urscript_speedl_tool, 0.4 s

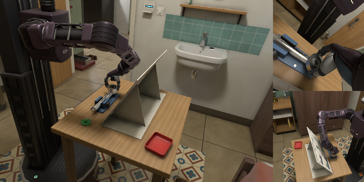R -85 492 883, 0 100 0, -91 0 42, 53, tips 14 6 105, 20 72 106, 5 72 105, -8 34 53, -18 33 48. Base. Camera 1356, 4 50 87, 100 -9 0

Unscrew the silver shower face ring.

speedl(in_tool([0.000, -0.001, -0.002, -0.01, 0.01, -2.00]), a=5)
rq_move(134)
set_thumb([-0.002, 0.004, -0.002])
set_index([0.000, -0.003, -0.001])
set_middle([0.000, -0.003, -0.001])
set_ring([0.000, 0.000, -0.003])
set_little([0.000, 0.000, -0.006])
set_base([0.000, 0.000, 0.000])
